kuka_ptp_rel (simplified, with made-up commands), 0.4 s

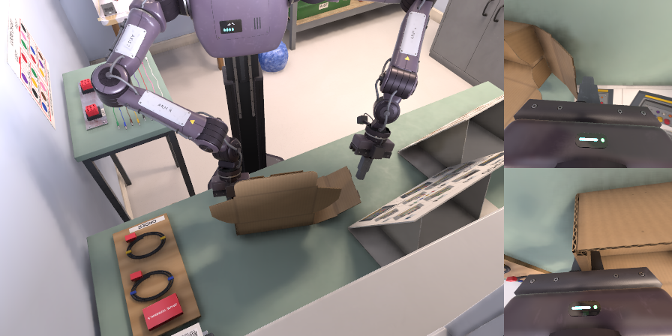R joints 70 31 -102 92 -50 -42 142, 537 -97 875, 48 -1 -88, 2 100 0, 9. L joints 80 72 -106 103 -39 -3 117, 504 293 934, 35 -29 -89, 6 95 -29, 0. Torso joints 826. Base. Camera 1094 -66 1764, -63 4 -78, 13 99 -6

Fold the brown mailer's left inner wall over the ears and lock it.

R: PTP_REL {A1 0.06, A2 0.04, A3 0.08, A4 0.12, A5 -0.19, A6 -0.03, A7 0.11}
R: GRIP(5.5)
L: PTP_REL {A1 -0.22, A2 -1.53, A3 -3.97, A4 -1.11, A5 4.88, A6 -1.21, A7 3.03}
L: GRIP(0.4)
SET_torso({t1 -0.9})
